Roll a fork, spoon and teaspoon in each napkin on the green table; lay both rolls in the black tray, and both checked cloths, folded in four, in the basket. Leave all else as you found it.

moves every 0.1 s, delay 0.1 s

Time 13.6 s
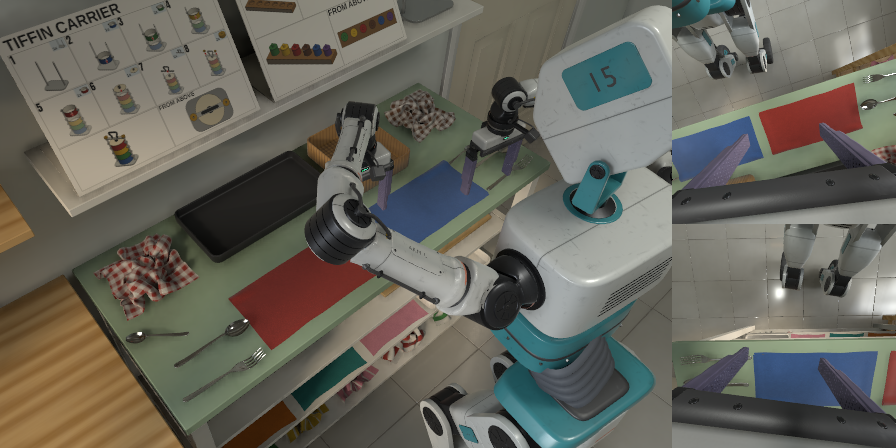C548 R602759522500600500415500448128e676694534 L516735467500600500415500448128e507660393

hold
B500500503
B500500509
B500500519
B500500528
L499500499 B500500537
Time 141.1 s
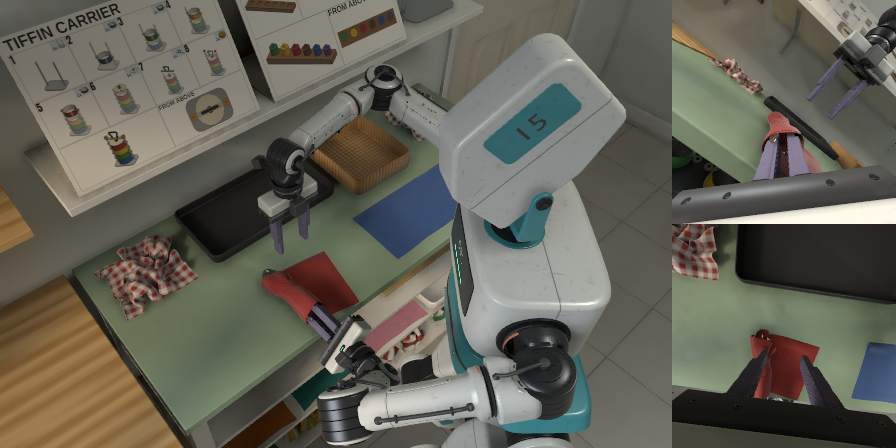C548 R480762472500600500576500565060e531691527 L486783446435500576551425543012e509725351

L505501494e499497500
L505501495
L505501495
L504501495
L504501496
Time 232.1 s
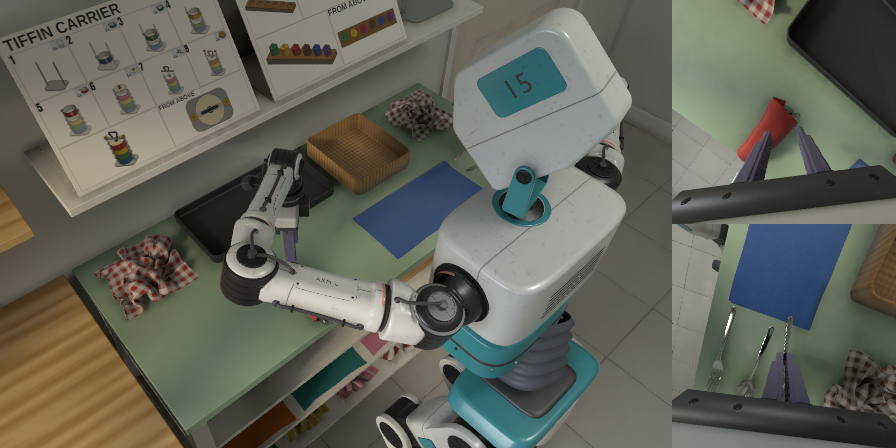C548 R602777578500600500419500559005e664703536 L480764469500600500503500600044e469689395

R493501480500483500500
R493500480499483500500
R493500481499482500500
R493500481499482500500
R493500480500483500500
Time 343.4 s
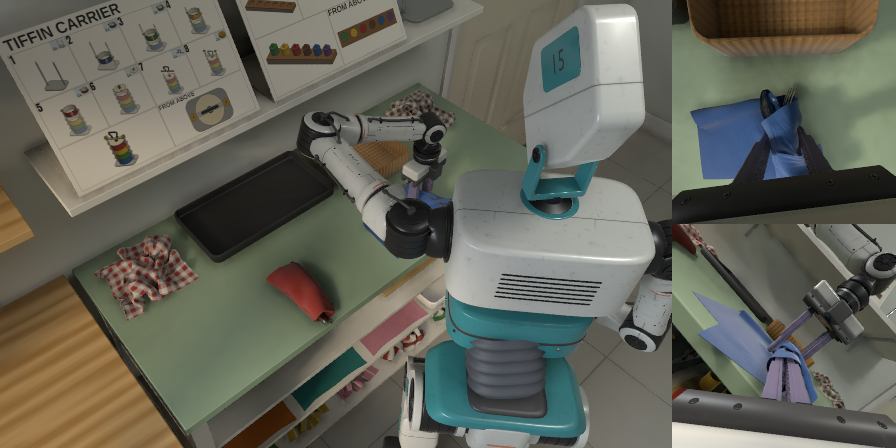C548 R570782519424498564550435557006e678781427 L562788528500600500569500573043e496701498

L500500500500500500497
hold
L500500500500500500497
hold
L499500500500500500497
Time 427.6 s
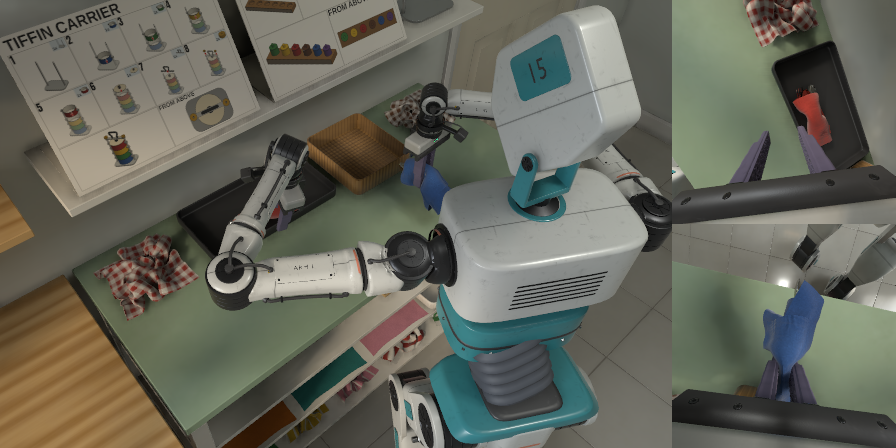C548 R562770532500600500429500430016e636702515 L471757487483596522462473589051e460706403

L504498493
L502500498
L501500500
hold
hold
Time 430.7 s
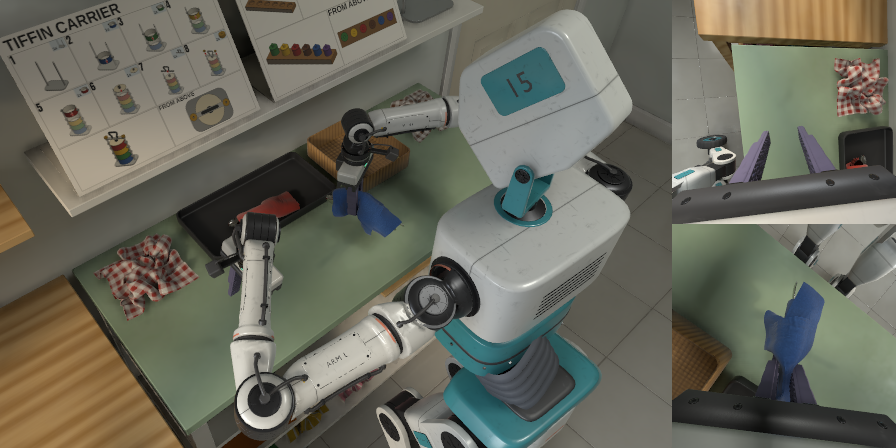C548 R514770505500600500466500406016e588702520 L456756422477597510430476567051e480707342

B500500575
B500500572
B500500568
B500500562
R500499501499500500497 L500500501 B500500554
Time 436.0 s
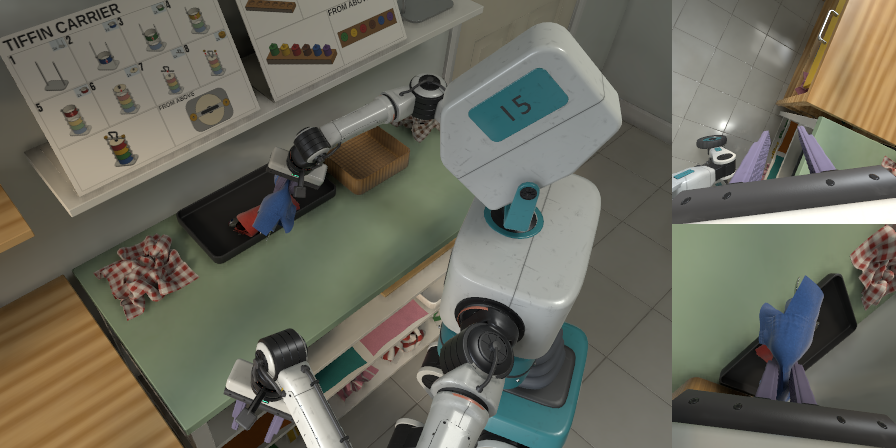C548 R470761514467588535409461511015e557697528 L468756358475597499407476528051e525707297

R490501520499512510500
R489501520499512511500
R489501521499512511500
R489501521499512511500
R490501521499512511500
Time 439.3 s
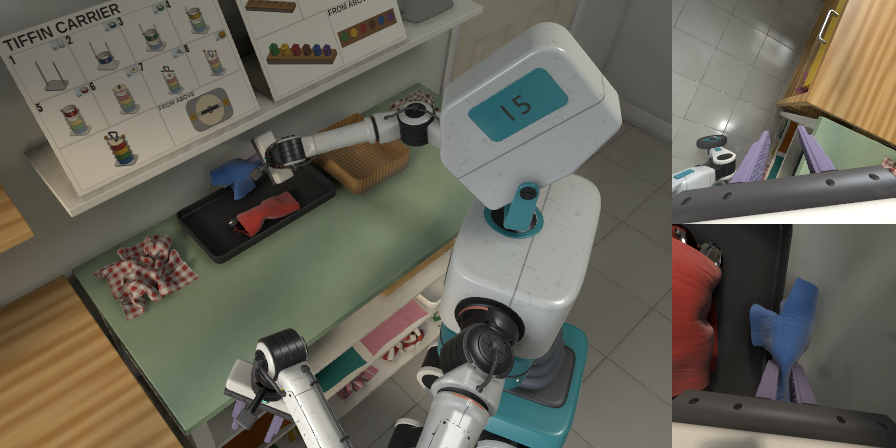C548 R447773553452567556456426551015e553713523 L468756358475597498407476528051e525707297

R502507497499500499500
R504507496498500498500
R505506494498500498500
R506506494498500498500
R506506493497500498500
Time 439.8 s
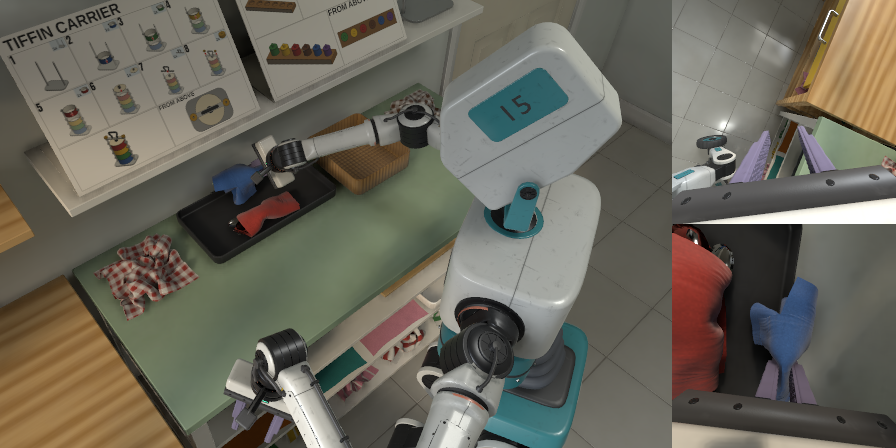C548 R448777551453570554454429553015e553714523 L468756358475597498407476528051e525707297

R506505494497500498500
R506505494497500497500
R505505493497500497500
R505505493497500498500
R505505494496500497497
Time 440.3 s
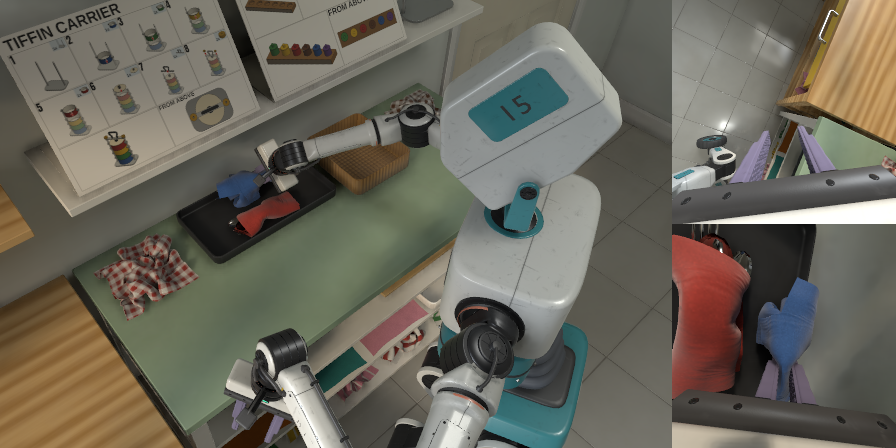C548 R451780548457575550451434557015e553715524 L468756358475597498407476528051e525707297

R505505495496501497500
R504505494497500497500
R504505495497500498500
R503504497497500498500
R502502499498500498500
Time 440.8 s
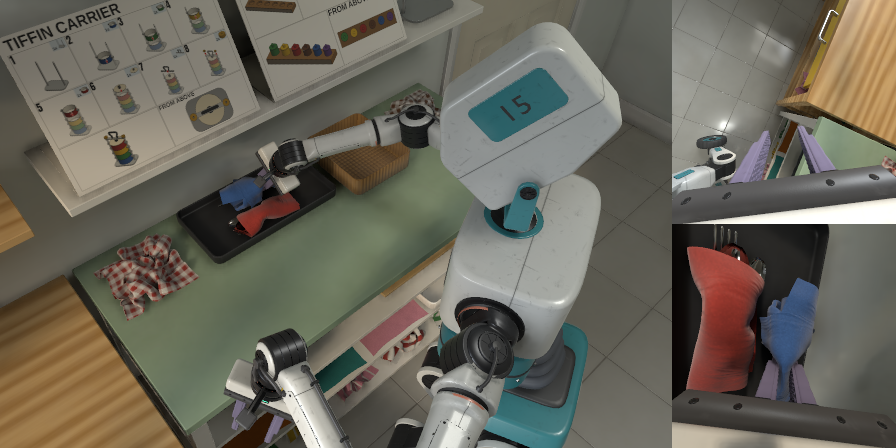C548 R454783544461580545448440561015e553715524 L468756357475597499407476528051e525707297

R501501498
hold
R501500500
hold
hold
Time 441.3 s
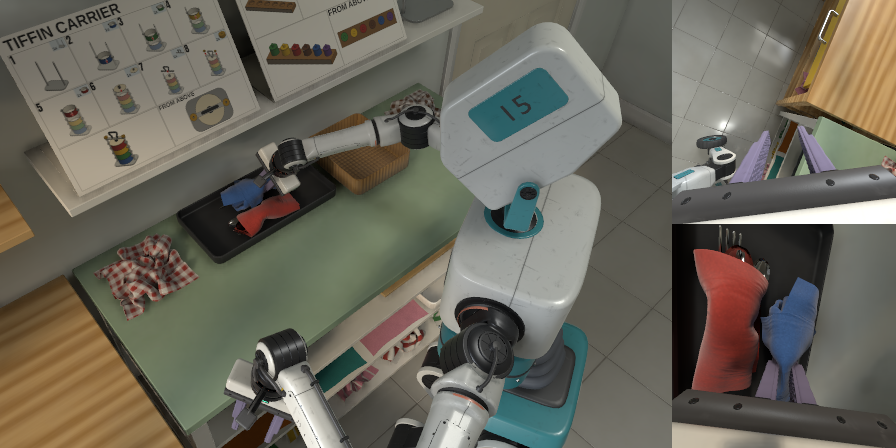C548 R454784544462582544447442562015e553715523 L468756358475597498407476528051e525707297

hold
R500500500
R500501500
R500502499
R501503499
R501502499
R501501500
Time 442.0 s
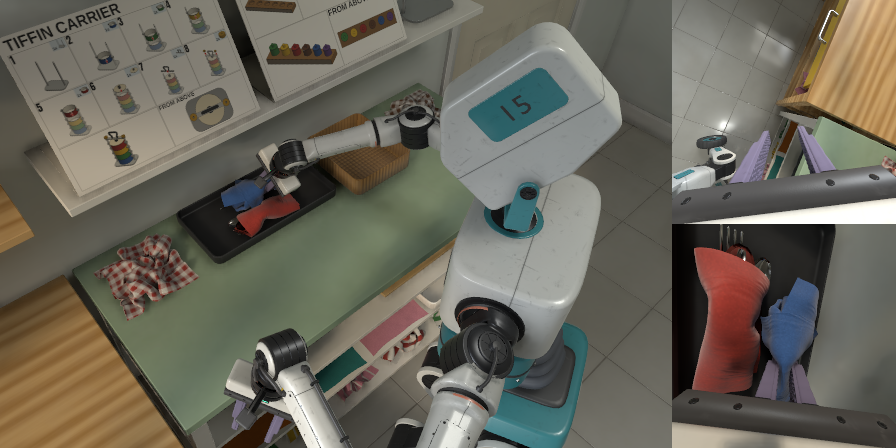C548 R454785544462582544447442562015e553716523 L468756358475597499407476528051e525707297

R500501499
hold
R500500500
hold
hold
hold
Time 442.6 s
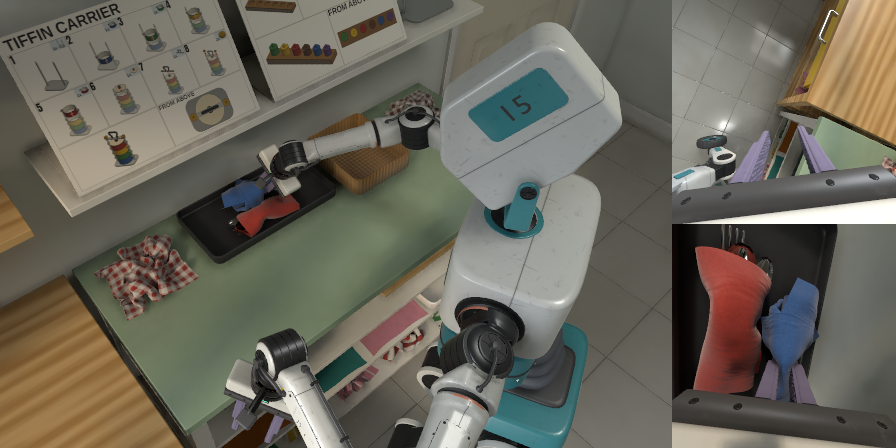C548 R455785544462582544447442562015e553716523 L468756358475597499407476528051e525707297

R500500500500500500504
R499499501500500500513
R498498502
R498500501499500499512
R498499502
R498501502500500500510
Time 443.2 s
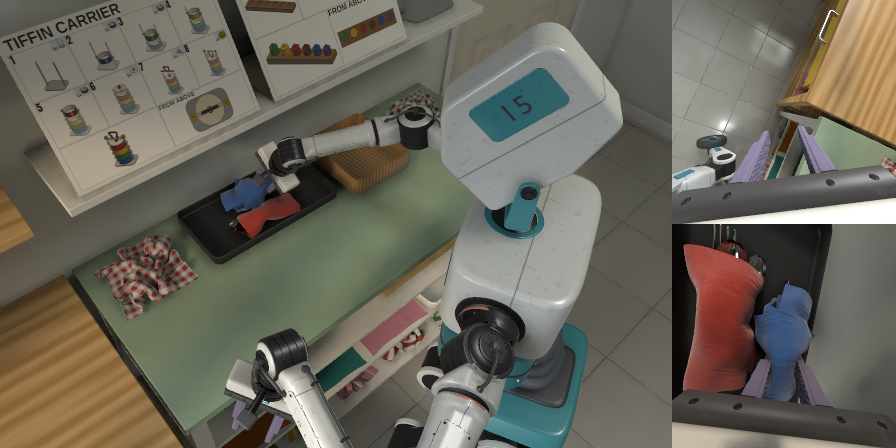C548 R454784544463582543447443562037e553716523 L468756357475597499407476528051e525707297

R497499503
R498501502500500500508
R497499503
R499499501
R500495499
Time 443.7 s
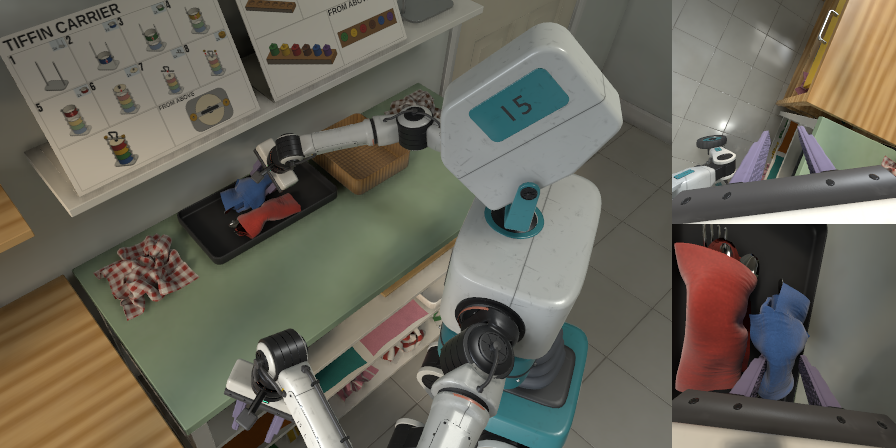C548 R453783546463582543447443563055e552715522 L468756357475597499407476528051e525707297

R502490497501500501503
R504488496
R505488495
R506486493
R507483491
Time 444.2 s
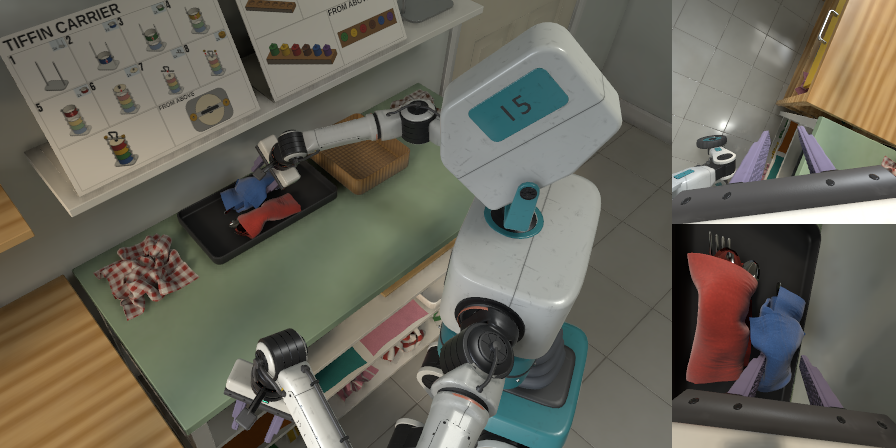C548 R455777544462582544447442562058e554713524 L468756358475597499407476528051e525707297

R509481490
R510479489500500499500
R511478486500498498500
R513479483499497497497
R517482478499493495500
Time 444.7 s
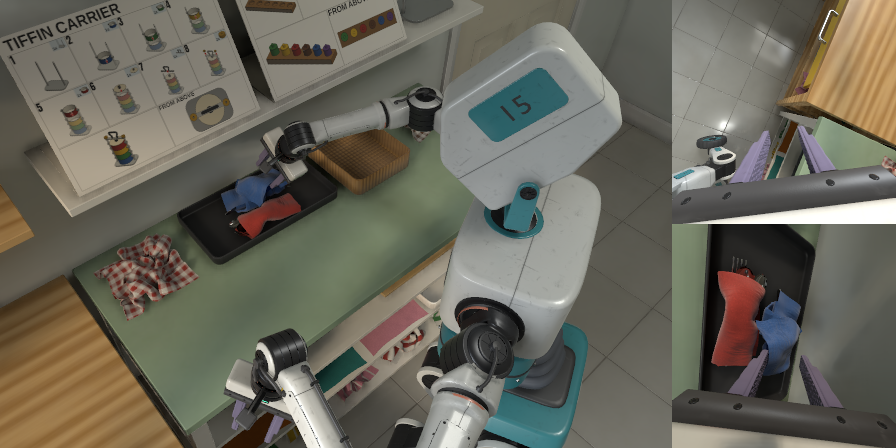C548 R460766537463582543445443561058e557707529 L468756357475597499407476528051e525707297

R520485474500490492494e506485505
R522487471500488491500e505486504
R523488470500487490496e505486503
R523488470500487490500e503487501
R523487469500487490497e500491499
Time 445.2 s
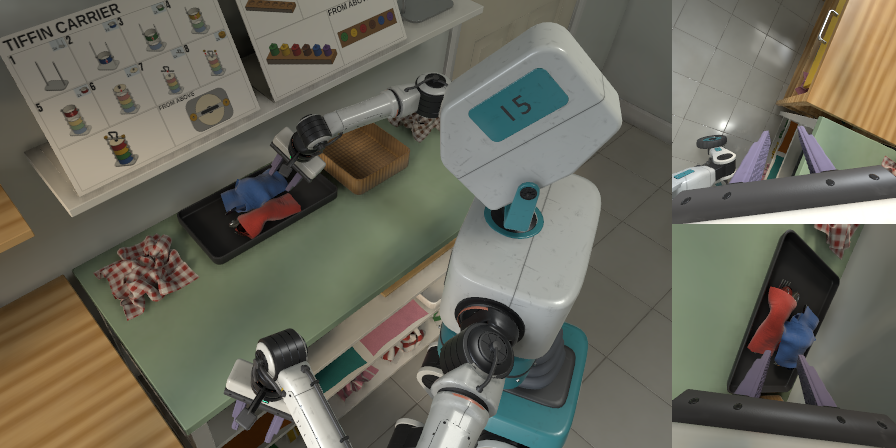C548 R472758522467587536426453547048e561699532 L468756357475597498407476528051e525707297

R523487470499487490500e499491498
R522488472499488490500
R517490478500490492500
R511494485500493495500
R505498492499497497500
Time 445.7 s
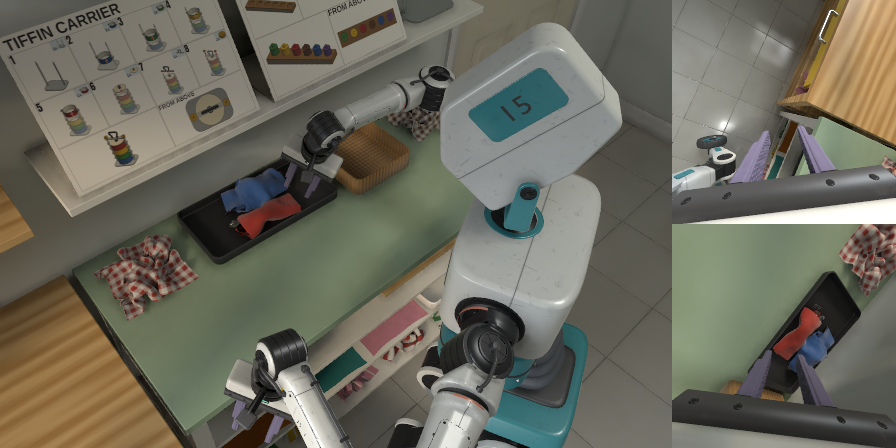C548 R483751507474592529411466529045e561694531 L468756357475597499407476528051e525707297

hold
R500500500
hold
R499500501500500500503
R496501503501502502500
R491503507501504504511
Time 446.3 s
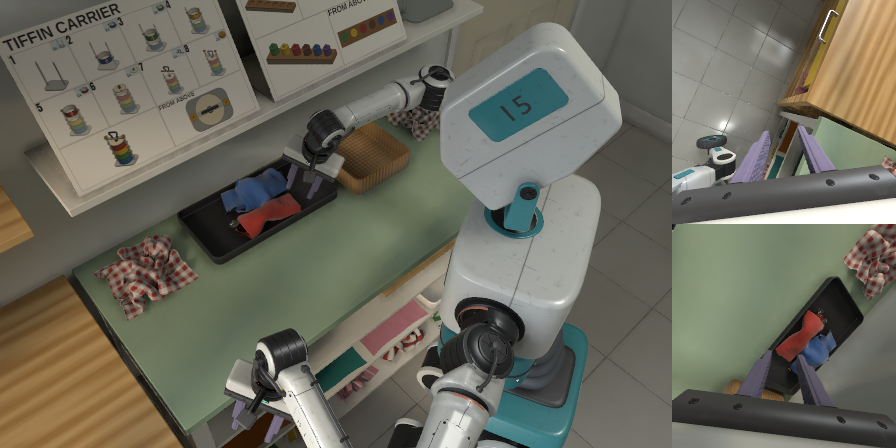C548 R483751506476593528410468528045e561693531 L468756358475597499407476528051e525707297

R483506513501507506500
R476508519501510508522
R472509522502511510500
R470509523502512511509
R470509523502512511500
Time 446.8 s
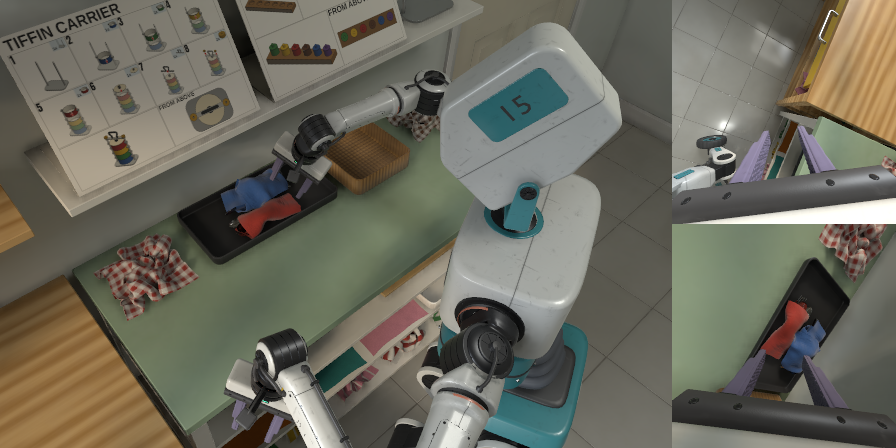C548 R473754514469589534420456540067e559696529 L468756358475597498407476528051e525707297

R472509523502512510506
R475510520502510509500
R478511517501508509504
R482512514501507508500
R484512512501505506503
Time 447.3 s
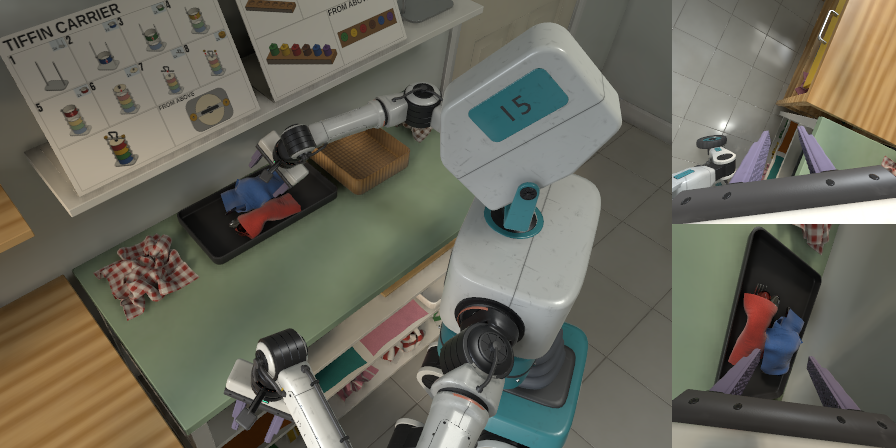C548 R459760526462581544438442554086e554702525 L468756357475597498407476528051e525707297

R486512509501504505500
R488510509501504505500
R491508506500503504500
R494505504500502503500
R497502502
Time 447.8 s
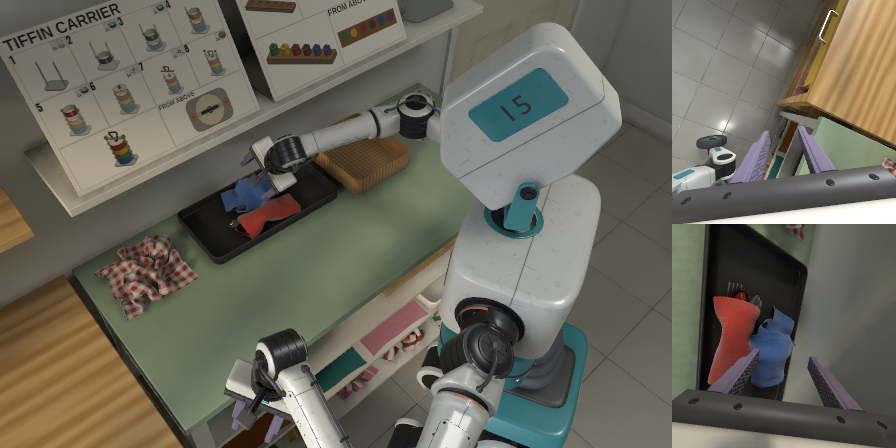C548 R452766531459577548449437558089e551706521 L468756357475597498407476528051e525707297

hold
hold
R500502500499500500500
R500505501498500499500
R501508502497500499500
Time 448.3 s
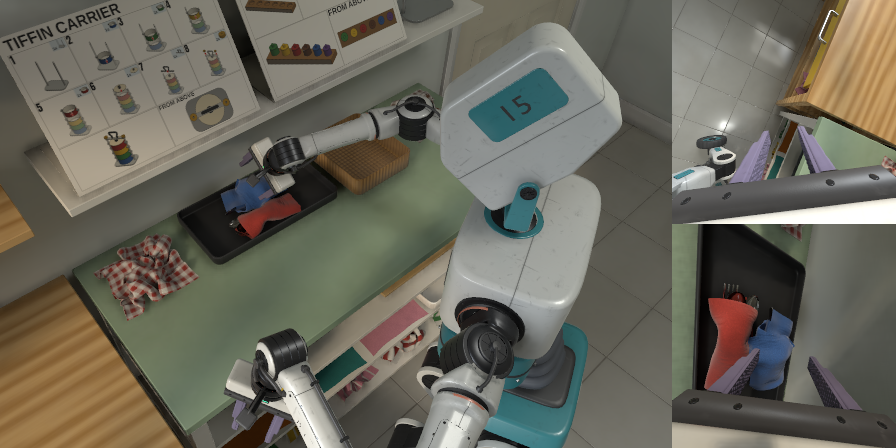C548 R451767532458577548450436559089e551707521 L468756357475597499407476528051e525707297

R500510501496500499500
R500511502496500499500
R500511501496500499500
R499510503497500499500
R498509503498500499500
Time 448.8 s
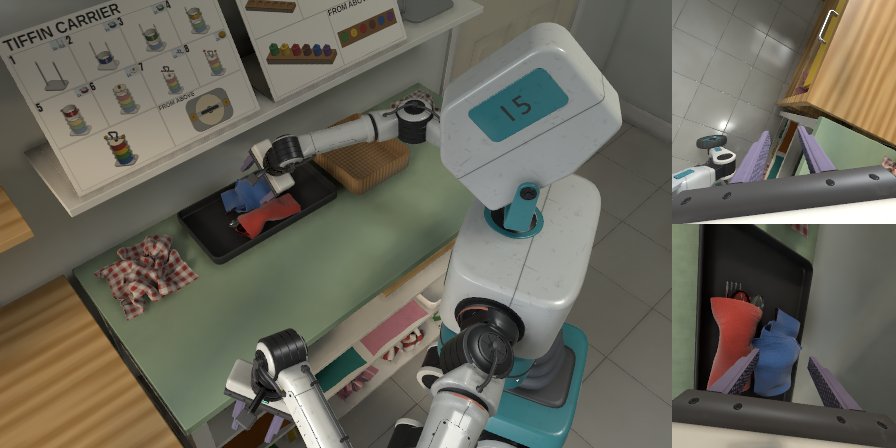C548 R451773533460581543449442563089e551710521 L468756357475597499407476528051e525707297

R497507503499500499500
R497506503499499499500
R497507504
R497508504499500499500
R497507503
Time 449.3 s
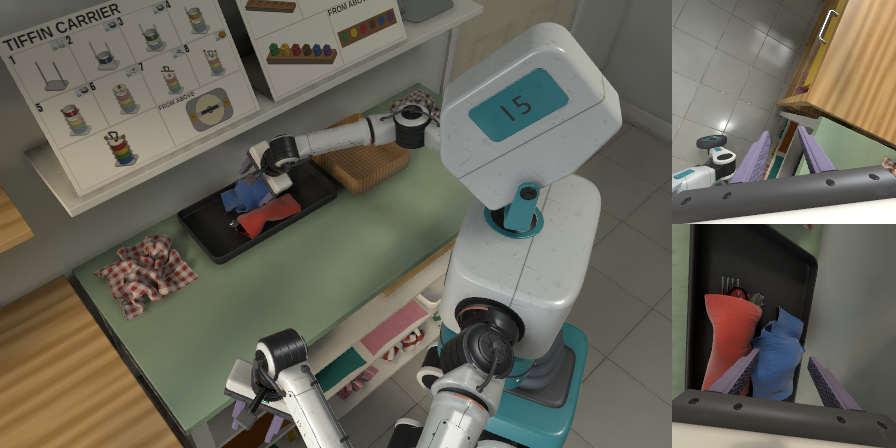C548 R449777535461583541447444564089e549712519 L468756358475597498407476528051e525707297

R497506503499500500496
R497506504499500500500
R497506504499500499486
R498506502498500498500
R499506500498500498488
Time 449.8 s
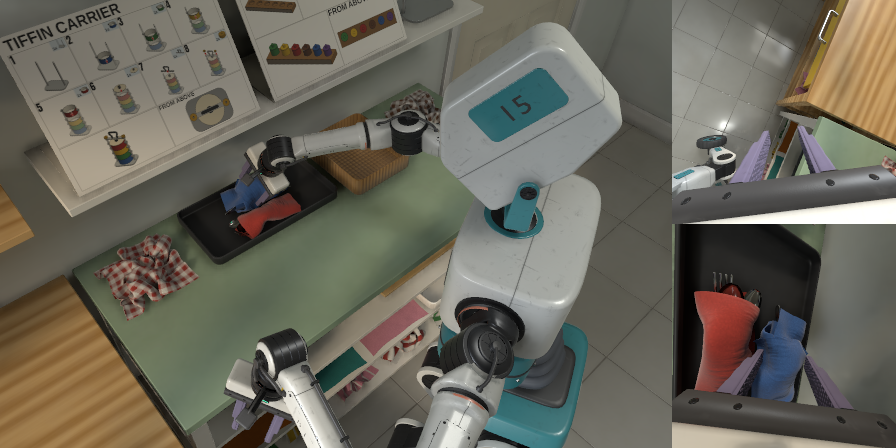C548 R448780537463584539446447565075e548714516 L468756358475597498407476528051e525707297

R500505500498500498500
R500505500498500498490
R500504501498500498490
R499504501498500499490
R499504501498500499490
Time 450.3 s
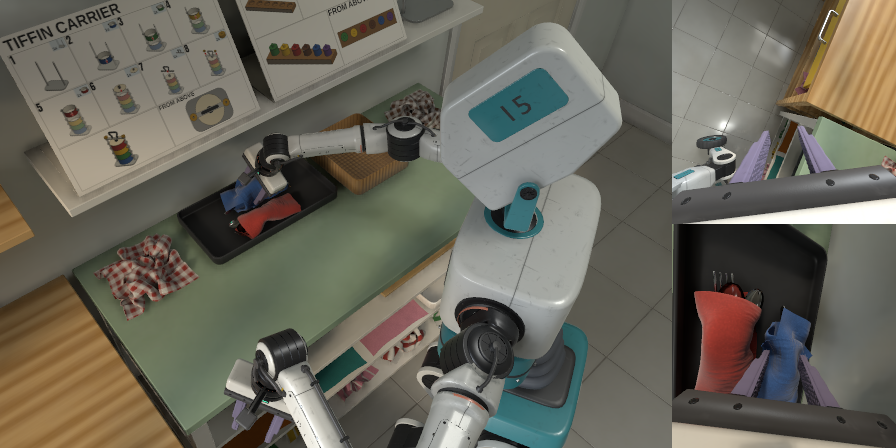C548 R448783537466587535444452568044e545715512 L468756357475597498407476528051e525707297

R500504501499500499490
R500503500
R500503500500500500497
hold
hold
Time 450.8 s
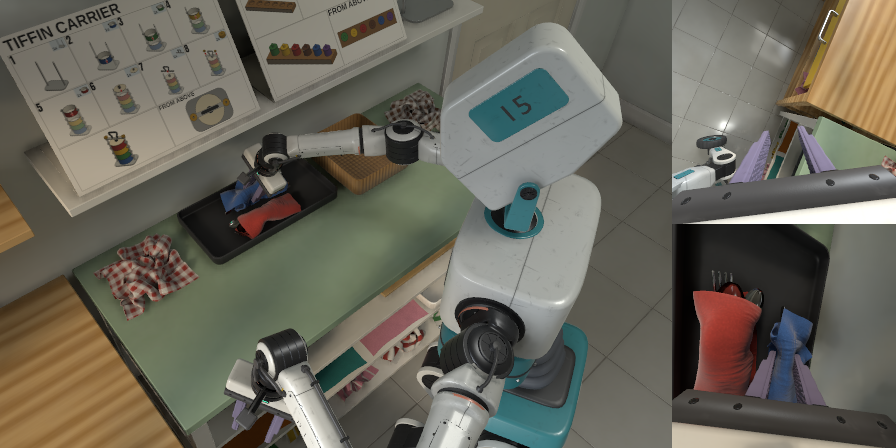C548 R447784537467588534444453568031e544716510 L468756357475597499407476528051e525707297

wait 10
R500502501500500500495
hold
hold
hold
R500502500500500499495
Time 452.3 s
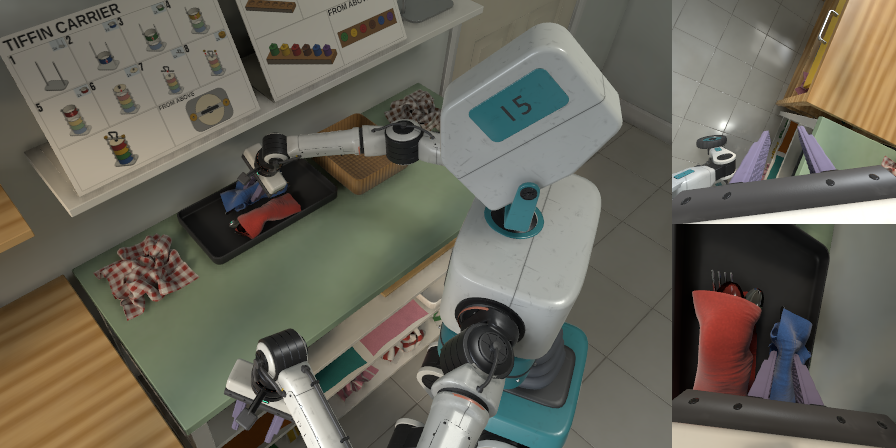C548 R447784537466588534444453568027e544716510 L468756357475597499407476528051e525707297

hold
R500502500500500500495
hold
R501502501499500500495
hold
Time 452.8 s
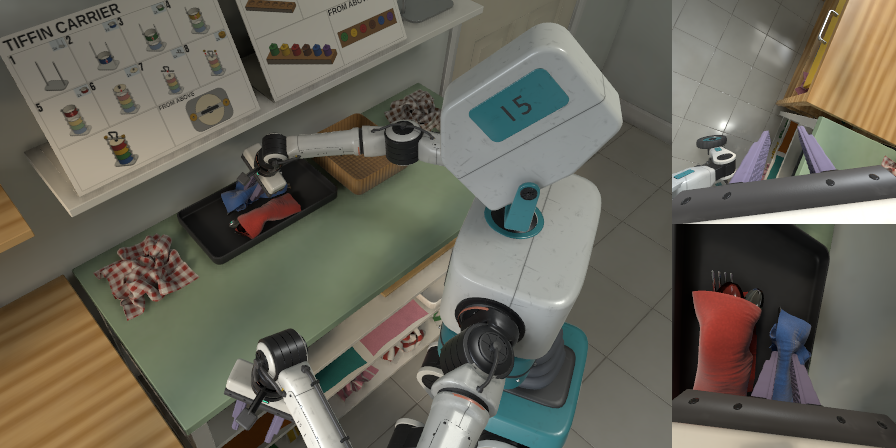C548 R447784537467588534444452568022e544716509 L468756357475597499407476528051e525707297

R500503500500500500495
R500503500
R500503500500500499505
hold
R501503500499500500505
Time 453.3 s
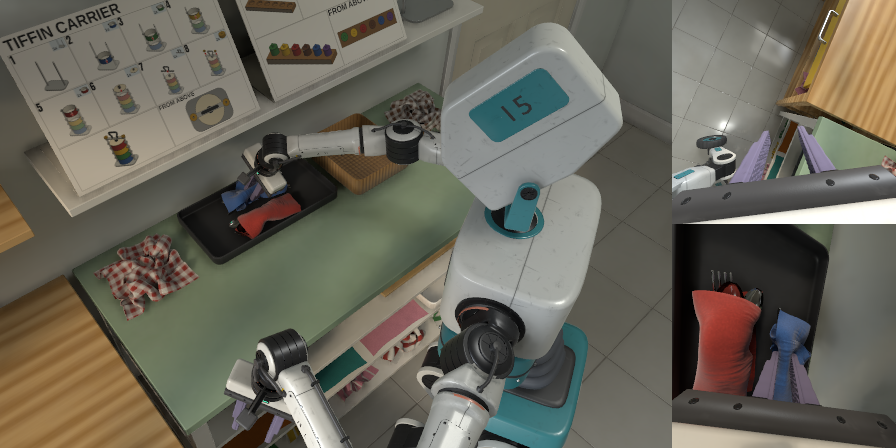C548 R447784537467588534444452568020e544716509 L468756357475597499407476528051e525707297

hold
hold
R500503500500500499500
hold
hold
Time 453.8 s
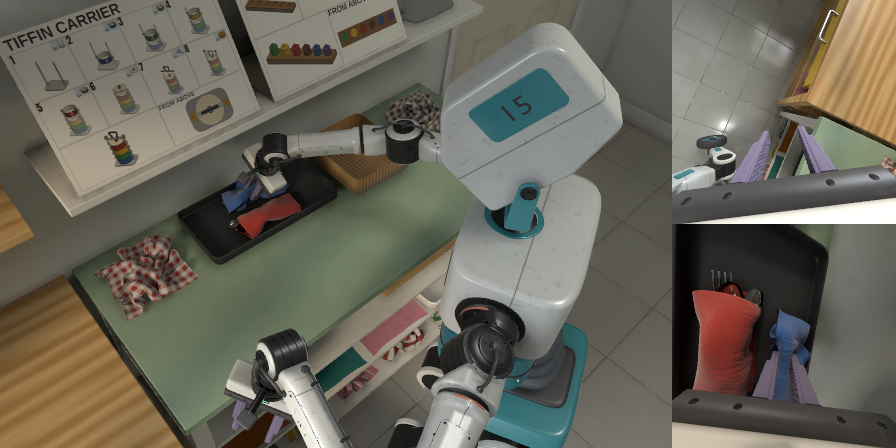C548 R447784537466588534444453568020e544716510 L468756357475597499407476528051e525707297

hold
hold
R501503500500500500505
hold
R501502500
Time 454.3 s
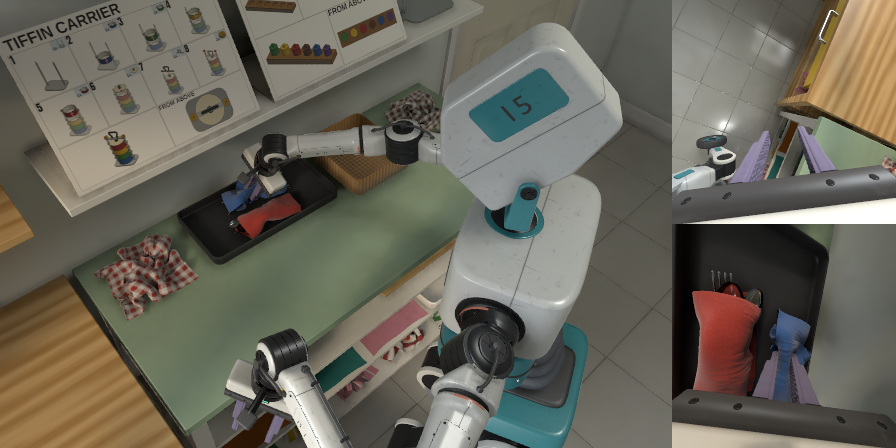C548 R447784537466588534444452568020e544716510 L468756357475597499407476528051e525707297

R501500500500500500500
R501498499501500500500
R502496499502500500505
R502494499503500501500
R501492499503500501505
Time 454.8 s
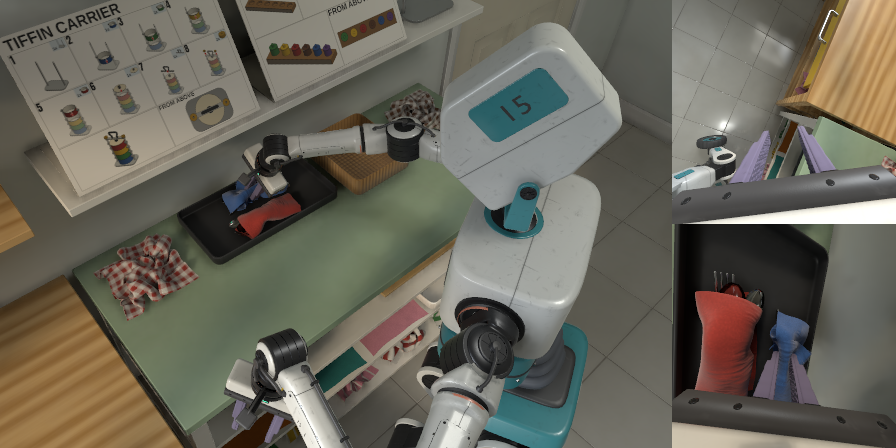C548 R448783536466587536444451567019e545715512 L468756357475597499407476528051e525707297

R501491498503500501505
R502490498503501502505
R502490498503500502505
R502489498503500502505
R502488497503500502500
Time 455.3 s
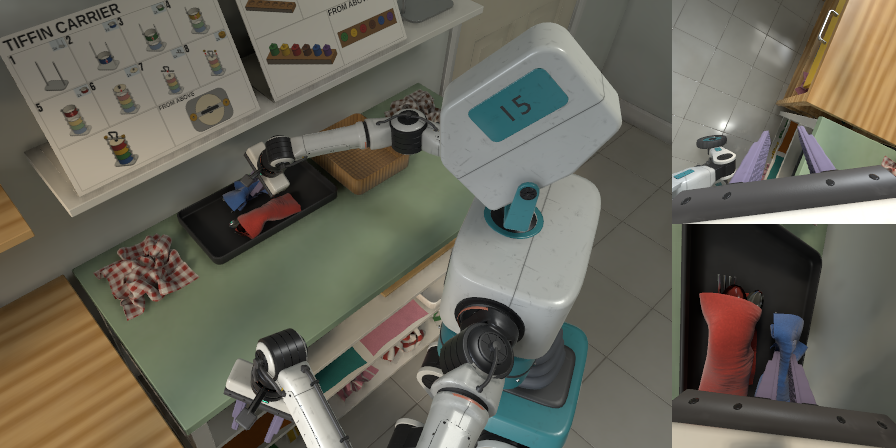C548 R449778535463584541446445564015e548713516 L468756358475597499407476528051e525707297

R502489497504500502505
R503490498504500502500
R502491498503500502500
R501493498502500501500
R501495499
